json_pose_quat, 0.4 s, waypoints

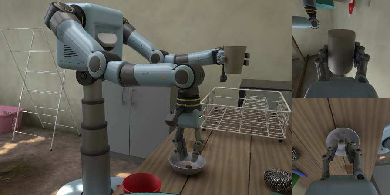R 630 -419 41, 5 -1 -100, -98 17 -5, 23. L 711 -94 300, 35 -94 -1, 94 35 -1, 71. Camera 774 -1041 348, -40 89 -21, 91 41 0
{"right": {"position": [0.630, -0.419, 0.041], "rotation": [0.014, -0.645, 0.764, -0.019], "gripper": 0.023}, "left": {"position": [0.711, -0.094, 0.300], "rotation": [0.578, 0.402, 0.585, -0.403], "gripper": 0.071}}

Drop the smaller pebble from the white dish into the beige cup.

{"right": {"position": [0.630, -0.419, 0.011], "rotation": [0.015, -0.643, 0.765, -0.019]}, "left": {"rotation": [0.578, 0.402, 0.584, -0.403], "gripper": 0.070}}
